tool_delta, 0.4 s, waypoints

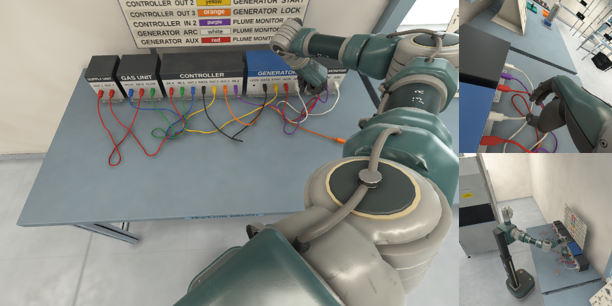R 275 537 562, 8 99 12, 96 -4 -28, 24, tips 15 27 124, 24 66 126, 6 66 125, -10 41 65, -21 39 60. Base. Head -37 60. Camera 1439, 0 87 49, 100 0 0

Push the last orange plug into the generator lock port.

R461541497491496560499t500500500i500501500m500499500r500499501l500500499 B500500500 E500500
